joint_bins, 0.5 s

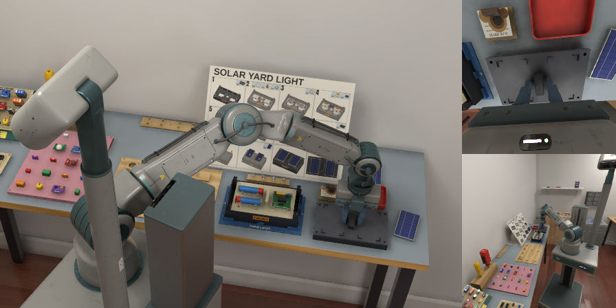R joints 114 68 -40 61 41 64 -80, -385 -498 35, 0 1 -100, -95 -31 -1, 31. Torso joints 551. Base. Camera -643 791 1453, 32 -65 -69, -88 -47 3

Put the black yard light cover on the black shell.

128 129 129 128 128 127 128 72 128 128 128 128
